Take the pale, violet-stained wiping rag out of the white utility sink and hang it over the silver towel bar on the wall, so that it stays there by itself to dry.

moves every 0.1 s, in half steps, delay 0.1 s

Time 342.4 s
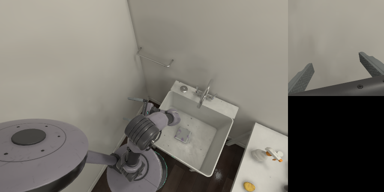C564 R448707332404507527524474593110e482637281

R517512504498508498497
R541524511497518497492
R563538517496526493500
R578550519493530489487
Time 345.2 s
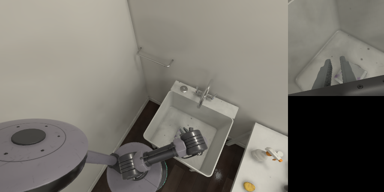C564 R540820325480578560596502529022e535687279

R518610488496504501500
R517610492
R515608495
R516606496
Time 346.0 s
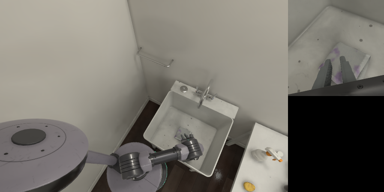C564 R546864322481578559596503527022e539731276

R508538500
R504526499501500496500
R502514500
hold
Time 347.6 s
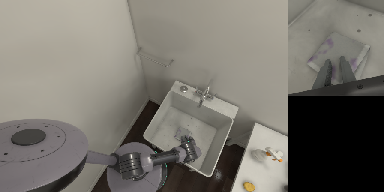C564 R548876320483578560596500527022e535746274

R500510500
R500512500
R500512500
R500512500
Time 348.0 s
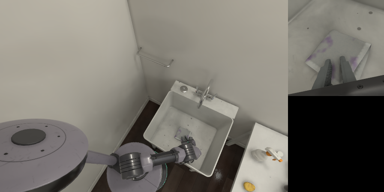C564 R548879320483578560596500527022e534749273

R502510500
R500512500
R500512500
R500512500
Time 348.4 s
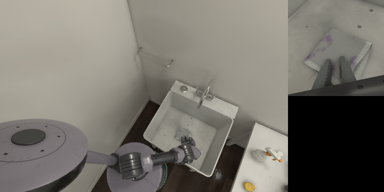C564 R548881320483578560596500527022e533752273

R500498500
hold
hold
hold
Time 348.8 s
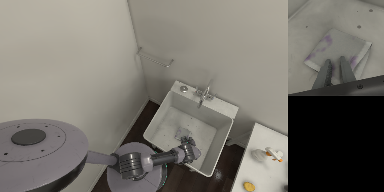C564 R548880320483578560596500527022e533752273

hold
hold
R500504498498500500490
R500504498498500500490
R500504498500500498490
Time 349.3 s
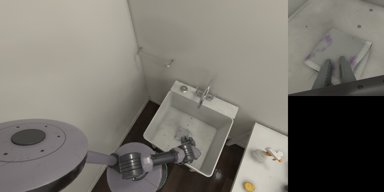C564 R548880320483579559596500527022e533752273

R502502498500500498491
R502502498500500500494
R501504496500500500494
R501504496500500500494
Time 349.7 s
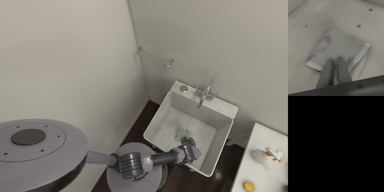C564 R549881320484578560596500527012e533752273

hold
R500502498498500500495
R501500496
hold
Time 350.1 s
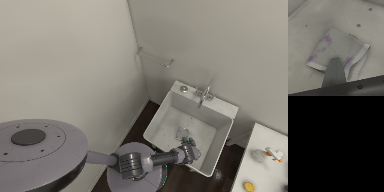C564 R549880319483579560596500527000e533752272

R501500496
hold
hold
R500500498
hold
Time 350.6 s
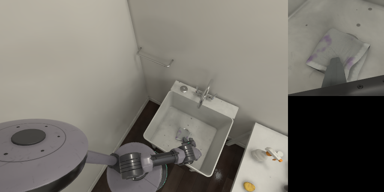C564 R549880318483579559596500527000e533751272

hold
hold
R500498500500500500526
R498492502
R498488502
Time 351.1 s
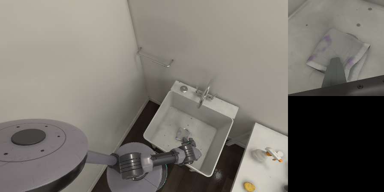C564 R549880318484579559596500527000e534751272

R499488504
R498490502
R500492502
hold
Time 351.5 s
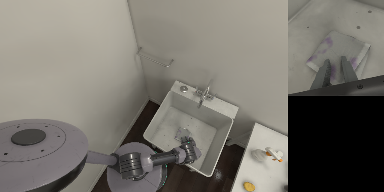C564 R549877319484579559596500526026e535748273

hold
hold
R498502500
R498506500
R500510500
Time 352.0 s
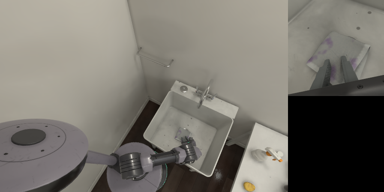C564 R549877319484579559596500527026e535748273

R500510500
R500510500
R498510500
R500510502
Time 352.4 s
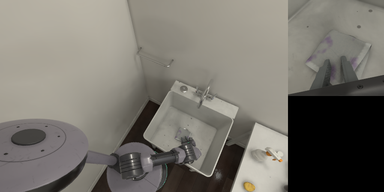C564 R548879319483579559596500527026e534750273

R500510502
R498512500
R500500500
hold
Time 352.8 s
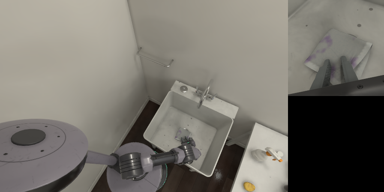C564 R548881319483579560596500527026e533752272

hold
hold
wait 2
R498502498500500500490
R500502498500500500490
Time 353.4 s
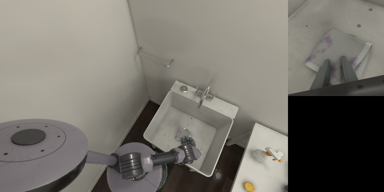C564 R548880319484579559596500527026e533751273

R500504498500500500490
R499502496500500500490
R499502496500500500492
R499502496498500500492
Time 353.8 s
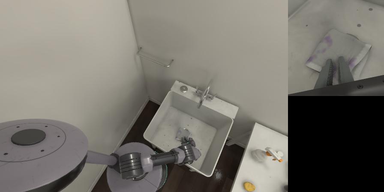C564 R548880319484578560596500527016e533752272

R502502498498500500495
R502502498
R499502496
R499500496
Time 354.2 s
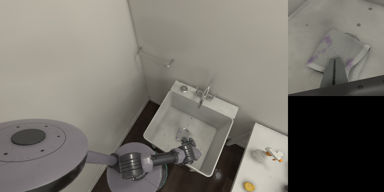C564 R549880318483579559596500526002e533751272

R501500496
hold
R499500496
R499500496
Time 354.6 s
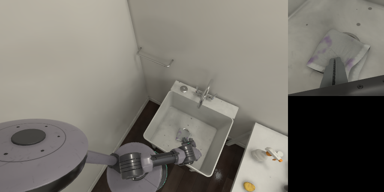C564 R549880318483579559596500527002e534751271

hold
hold
hold
hold
R500496500
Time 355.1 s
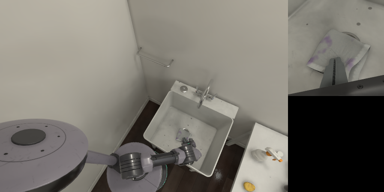C564 R549880317484579559596500526002e534751271

R500486500e500486500
R500474500e498474498
R502462500e498462500
R500452500e502452502
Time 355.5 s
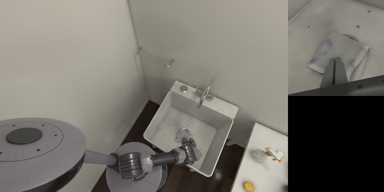C564 R549875317483579559596500527002e534747271

R500446500e504446501
R500450500e502450500
R500454500e502454500
R500460500e500460500
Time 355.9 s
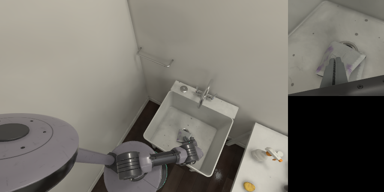C564 R549864317484579559596500526002e535736271

R498460500e500462500
R500460500e500460500
R500462500e500464500
R500462500e498464500
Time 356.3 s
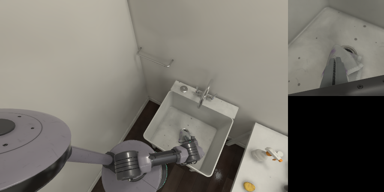C564 R549855317484579559596500526002e535727271

R500460500e498460500
R500456500e500456500
R500456500e500456500
R500458500e500458500
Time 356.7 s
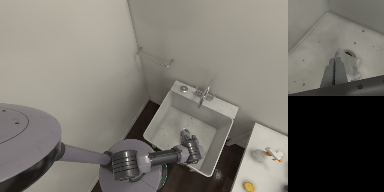C564 R549846317484579559596500526002e535718271

R498462500e498464500
R500472500e493474497
R500484500e494486499
hold
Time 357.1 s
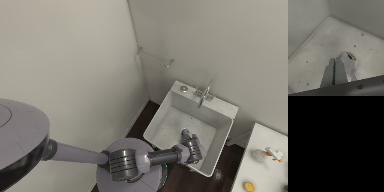C564 R549839317483579559596500527002e534710271

hold
hold
hold
R500484500
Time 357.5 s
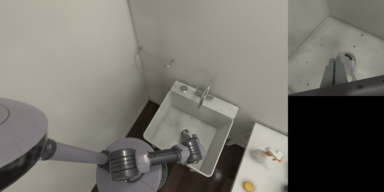C564 R549839317484579559596500527002e534710271

R500468500500500502500
R498452502
R497438505500498502500
R498420509500496502500
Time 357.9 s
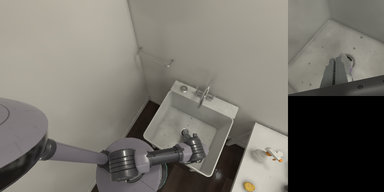C564 R549831317484579559597500526002e536703272

R497408513500496502500
R495400515494502501500
R496394519488506503500
R497392521484510502500
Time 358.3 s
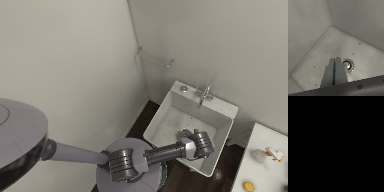C564 R548811320485581557597501525002e540681276

R497392523484512500500
R497392523485512497500
R497392523487512495500
R496394526488512492500
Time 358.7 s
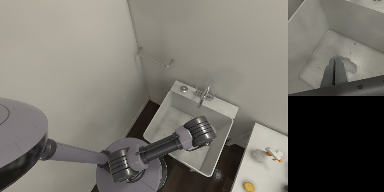C564 R548787325492587548599501516002e536653284

R494394528488512490500
R491396533489512488500
R486398540493510487500
R481400545495508485500
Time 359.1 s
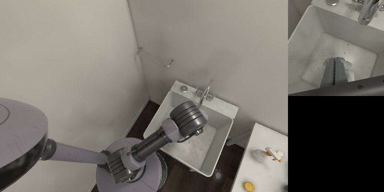C564 R546764331503591541600493507002e522629290

R478402548496508484500
R473406553499508486500
R468412558501506485500
R463418564503506485500
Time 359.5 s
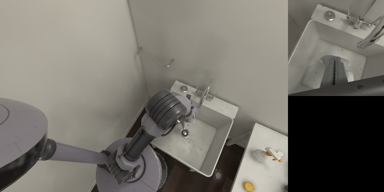C564 R541743342517591538598482501002e504611292

R460422568505504487500
R455426572506504488500
R453430572508504490500
R449434575508504492500
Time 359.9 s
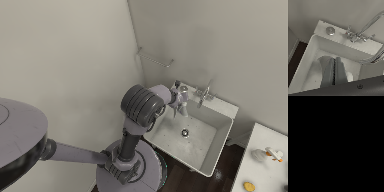C564 R531726357527587540596472497002e487602293

R448438577511504493500
R448438579513506495500
R448438579513506495500
R448436577514508497500
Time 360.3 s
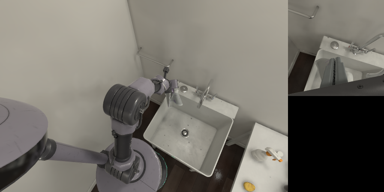C564 R519713373533583545594468490002e475598292

R446436578514510499500
R446438580516510500500
R446438580516510500500
R446438578517510502500
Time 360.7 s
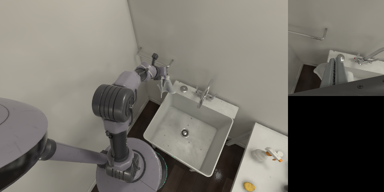C564 R507699390537577551593469480002e467597294

R446438578518512506500
R446438578518514508500
R446438578518514508500
R446438578521514510500
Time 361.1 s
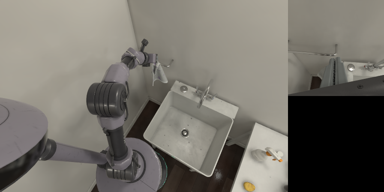C564 R495686407539573556591476467002e462598297

R446440578521514510500
R450442571519512512500
R455450563517512513500
R463458553515510511500
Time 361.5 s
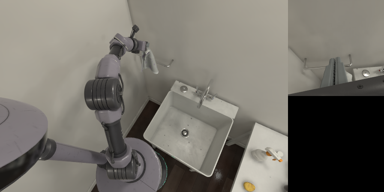C564 R483673423540568561589490455002e457602304

R468466542512508510500
R478474532510504506500
R486484522507502505500
R492492510505502503500
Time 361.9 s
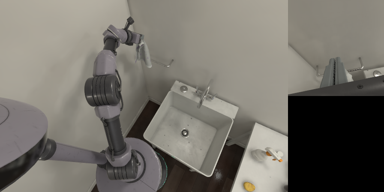C564 R477666431539566564586498450002e454606309

R498496502
hold
hold
hold
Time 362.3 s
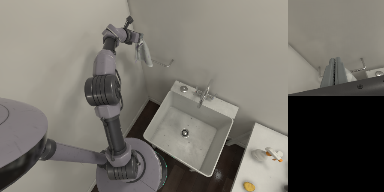C564 R476665432539565565586500449002e454606309

hold
hold
hold
hold
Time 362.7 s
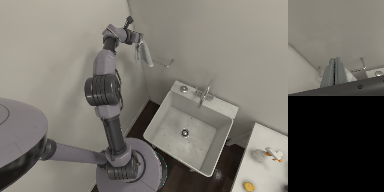C564 R476665432539566565586500449002e454606309

hold
hold
hold
hold
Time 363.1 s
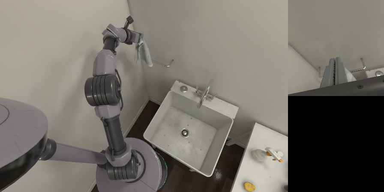C564 R476665432539566565586500449002e454606309

hold
hold
hold
hold
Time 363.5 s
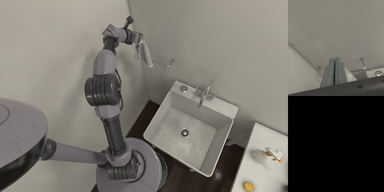C564 R476665432539566565586500449002e454606309

hold
hold
hold
hold
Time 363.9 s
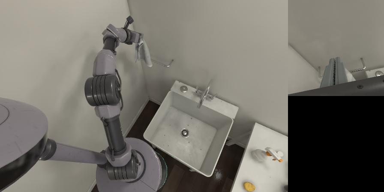C564 R476665432539566565586500449002e454606309

hold
hold
hold
hold
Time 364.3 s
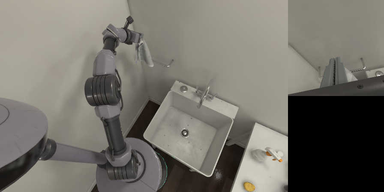C564 R476665432539566565586500449002e454606309

hold
hold
hold
hold
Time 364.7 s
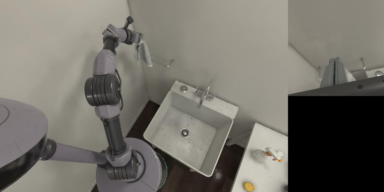C564 R476665432539566565586500449002e454606309

hold
hold
hold
hold
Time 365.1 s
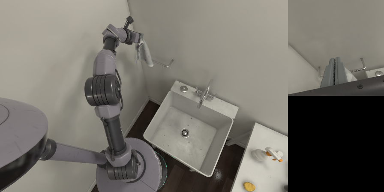C564 R476665432539566565586500449002e454606309

hold
R501500504
R508500517503500497500
R518500533505500497500
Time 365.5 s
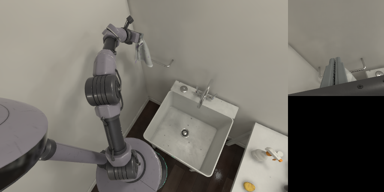C564 R476665433539565565586500449002e454606309

R525500550507500496500
R532498562511500493500
R536498568513500493500
R536498568513500493500
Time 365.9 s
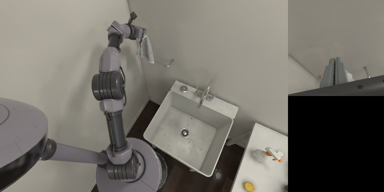C564 R482666444541561568586499449002e455613317

R535498564513500493500
R532498560513500493500
R528504553513500493500
R524516544
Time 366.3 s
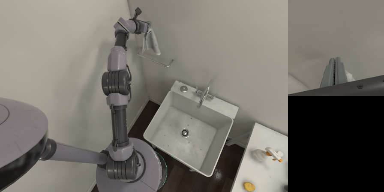C564 R489666457544554572586500448002e458626327

R514528528505500497500
R505538513
R498548502
R500560498498500502500
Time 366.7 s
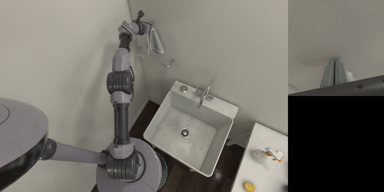C564 R492673462545550574586500448002e459634332

R500572500495500505500
R500580500493500506500
R500588500491500504500
R500592498491500506500
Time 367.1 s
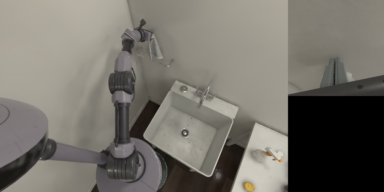C564 R492689462543554572586500448002e460638334

R496592493491500506500
R491588486491500506500
R477566462491500506500
R464542440491500506500
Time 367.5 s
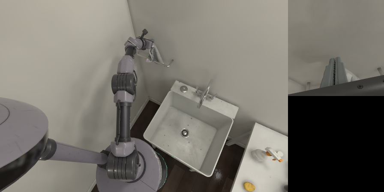C564 R490709460541561568586500448002e460645337

R457528428491500504500
R455524426493500504500
R458526430493500504500
R460532433493500504500
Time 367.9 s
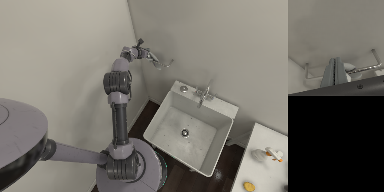C564 R482714447539564566586500449002e456633331

R465544442495502503500
R470556449
R475564461496500501500
R480566468
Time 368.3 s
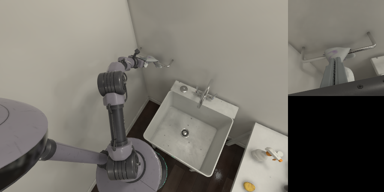C564 R474725433538567563586500449002e453628328

R486568476
R493570487
R503566505
R511560520
